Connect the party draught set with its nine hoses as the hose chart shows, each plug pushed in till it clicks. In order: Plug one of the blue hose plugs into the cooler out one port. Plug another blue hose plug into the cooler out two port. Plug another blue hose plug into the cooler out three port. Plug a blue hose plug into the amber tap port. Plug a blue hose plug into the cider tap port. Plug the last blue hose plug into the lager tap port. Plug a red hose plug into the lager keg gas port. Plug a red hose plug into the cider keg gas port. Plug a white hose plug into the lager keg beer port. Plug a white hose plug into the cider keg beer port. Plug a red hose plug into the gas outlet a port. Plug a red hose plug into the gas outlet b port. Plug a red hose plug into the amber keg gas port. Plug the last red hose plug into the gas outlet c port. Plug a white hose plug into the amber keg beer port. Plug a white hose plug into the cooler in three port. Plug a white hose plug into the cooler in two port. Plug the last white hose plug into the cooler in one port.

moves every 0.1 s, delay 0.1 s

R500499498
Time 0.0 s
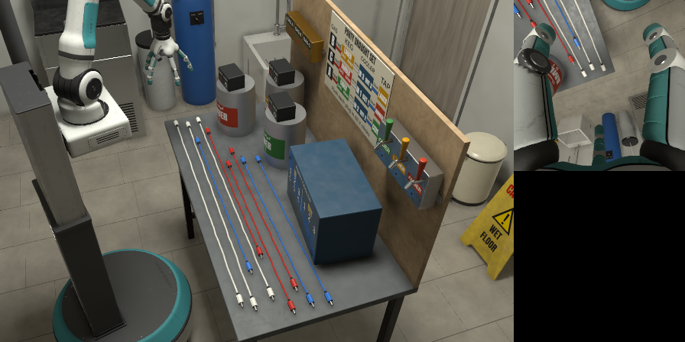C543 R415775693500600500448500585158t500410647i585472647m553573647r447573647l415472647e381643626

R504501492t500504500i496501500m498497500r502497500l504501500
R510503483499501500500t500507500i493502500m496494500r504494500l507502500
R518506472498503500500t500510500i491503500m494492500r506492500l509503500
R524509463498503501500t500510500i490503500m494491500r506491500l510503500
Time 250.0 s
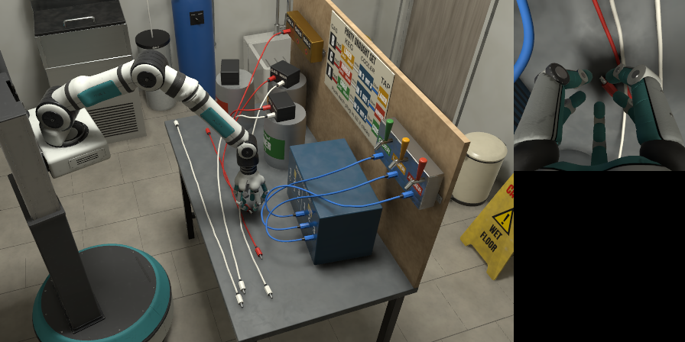C543 R496847585505600492451509587042t500471647i527491647m517523647r483523647l472491647e420713595

hold
hold
R495499505500498499500
R492500509500496499500
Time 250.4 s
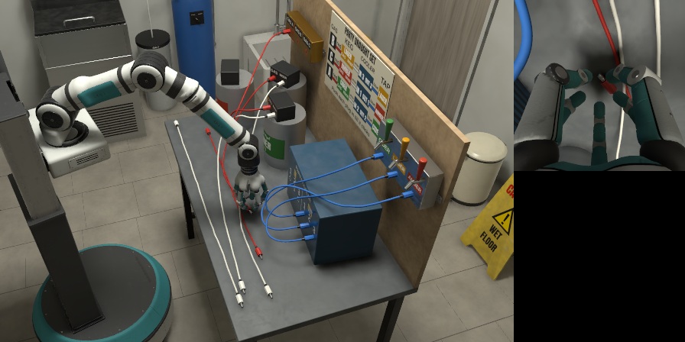C543 R496847585503600494451507587042t500471647i527491647m517523647r483523647l472491647e420714594

R491499511500496500500
R492499510500497500500
R495500506
hold
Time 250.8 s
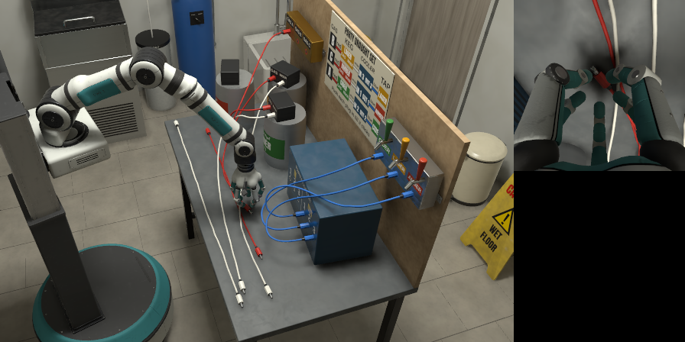C543 R493847590504600494446507584042t500471647i527491647m517523647r483523647l472491647e419711596

hold
hold
R499510500
R499521500500500501500
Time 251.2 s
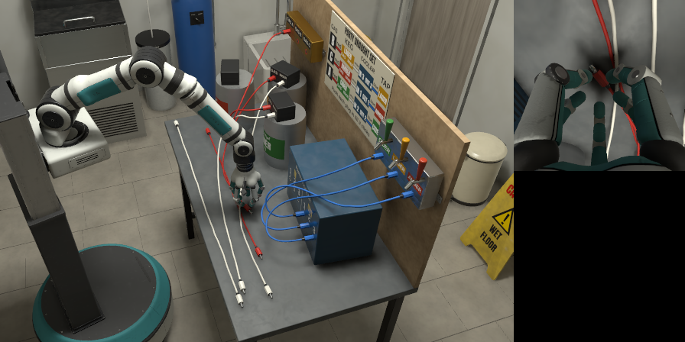C543 R492847590505600494446507584042t500471647i527491647m517523647r483523647l472491647e419711597

R499522500
R499515500t500503500i498501500m499498500r501498500l502500500
R499510499t500506500i495502500m497496500r503496500l505501500
R500508498r503496500
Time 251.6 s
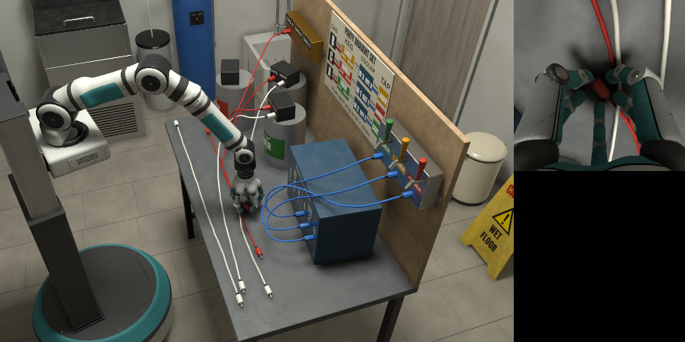C543 R492856590503600494446507584040t500472647i527491647m516523646r483523647l473491647e422718597

R500506498499500499500t500502499i498501499m499499499r502498499l502501499
R498504500497500498500t500503499i498501499m499498499r502498499l502501499
R497502502492500495500
R496500502487500492500r502498499
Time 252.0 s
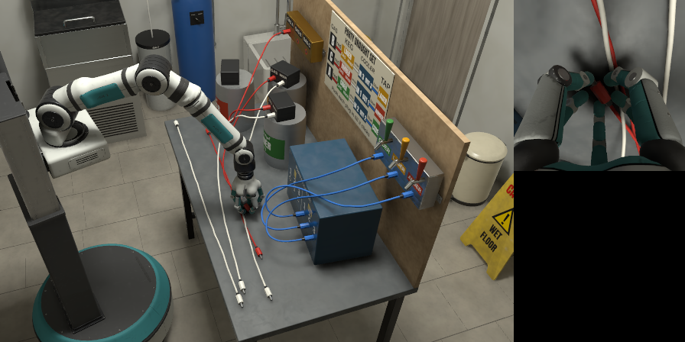C543 R493857589506599490446511584035t500475647i523493646m515521646r485521647l477492646e422719597

R496499502485500491500
R497498503485499490500
R497497503485499489500
R497497503485500489500
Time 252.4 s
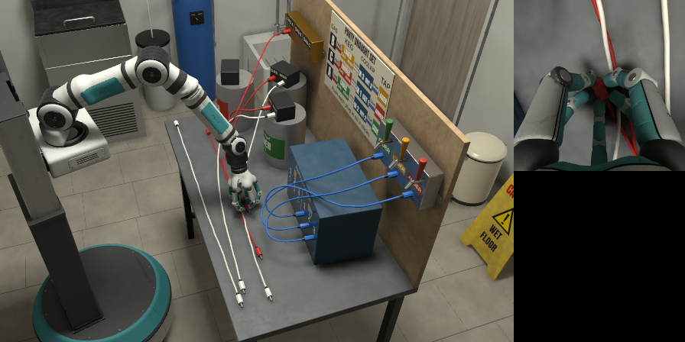C543 R492856590519593469449536578031t500477646i522493646m513519645r486519646l478493646e421715604

R498497503485500490500
R498496503484500490500
R498496503484500489500
R497496503484500489500i500500501m501500501r500500501l500500501
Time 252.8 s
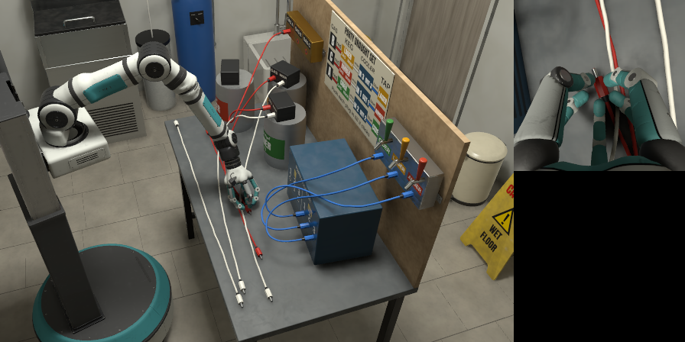C543 R492855591532580449456560567030t500477646i522493646m513519645r486519646l478493646e420716613

R497496503485499489500
R498496503486499490500m501500502
R498498502490500494500m500500501
hold
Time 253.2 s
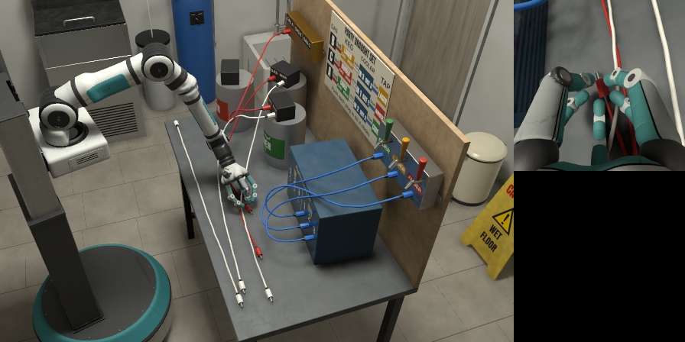C543 R491853592543563435466578552031t500477646i522493647m514519647r486519647l477493647e421722621

R499499499499500499500
hold
hold
R499501500t500499500i501499500m501501500r499501500l499500500
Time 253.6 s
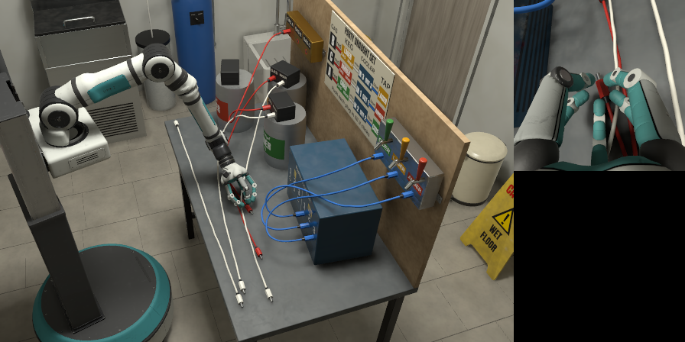C543 R491853592543561433467580551031t500477646i522493647m514519647r486519647l478493647e421723622

R499503500t500495500i505498500m503504500r497504500l496499500
Rt500494500l495498500
R500499499501500501500m504505500r497504500
R500497498506500504500t500498500m504506501r498504500
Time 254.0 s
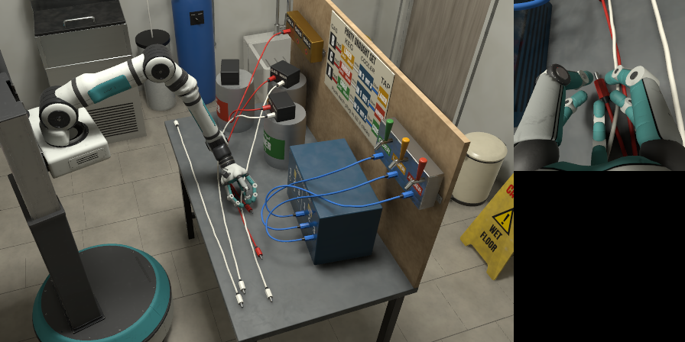C543 R491854592543561433467579551037t500472646i526491647m515519646r484522647l474492647e421724622

R500495496511500507500i501500500m504506501l499500500
R500493496513500508500m503505501r500501500
R501493496513500509500r500499500
R502494496514500509500m499500500
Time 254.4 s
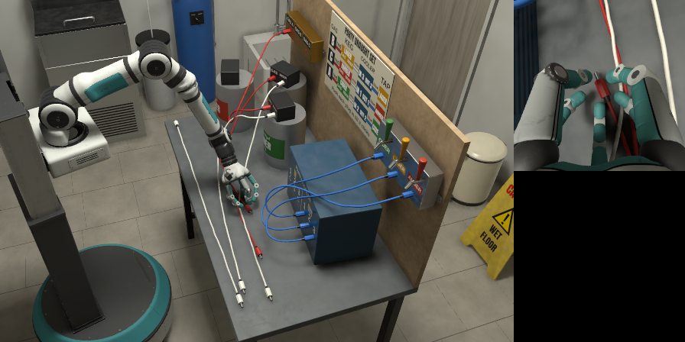C543 R491852591536574444459567562044t500471646i527491647m518525647r483525647l473491647e420717617

R502494497514500509500m499498500
R501493497513500509500
R501493496513500509500
R501494496514500509500m499499500
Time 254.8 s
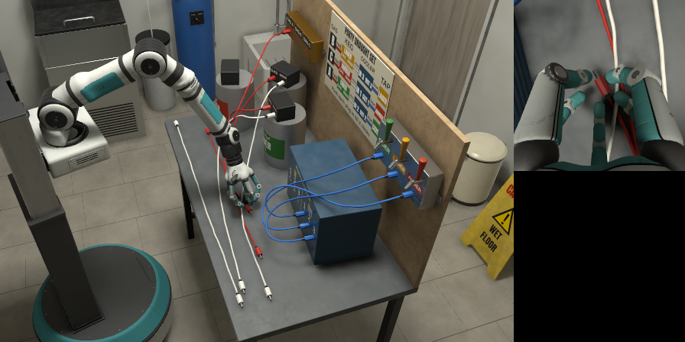C543 R492850590525588460452547574043t500471646i527491647m518524647r483523647l473491647e418711610

R502494496514500508500
R501494497514500508500
R501494497514500509500
R501495497513500509500
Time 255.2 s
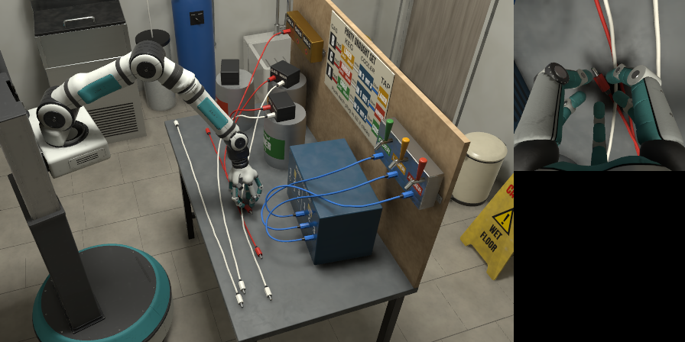C543 R492848589513597480447524581042t500471646i527491647m517523647r483523647l473491647e418710602

R501496497513500509500
R500496499509500505500
hold
hold
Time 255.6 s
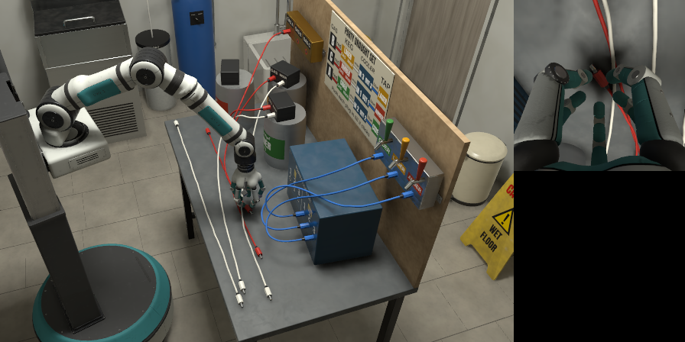C543 R493847589504600495446507584042t500471646i527491647m517523647r483523647l473491647e419712596

hold
R500501498495500497500
R501503496490501494500
R501503497488502493500
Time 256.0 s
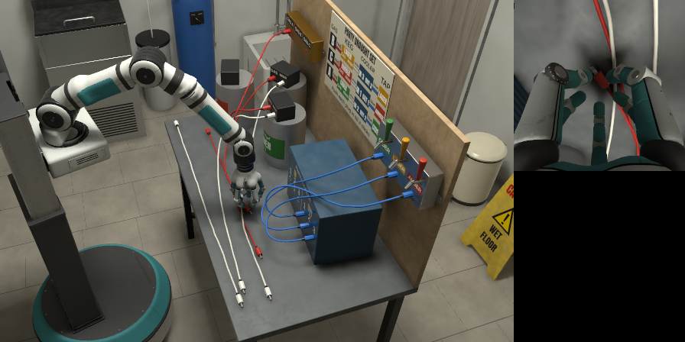C543 R493847588507599490446512583042t500471646i527491647m517523647r483523647l473491647e419711597

R501502497488502493500
R501502498488501493500
R501502497488501492500
R501503497488501492500
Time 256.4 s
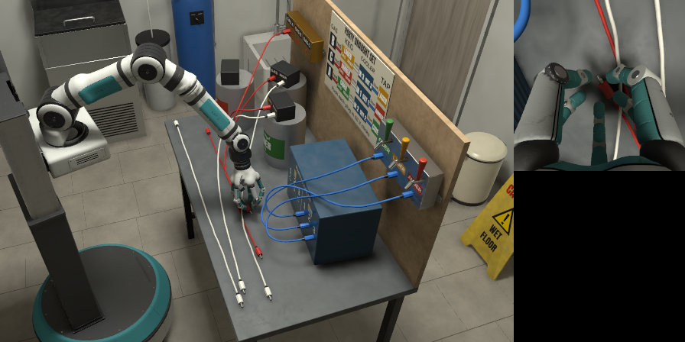C543 R494849586516595472451533581042t500471646i527491647m517523647r483523647l473491647e419711602

R501504497488501493500
R500509498493501496500
R500512499
R500510499499500499500
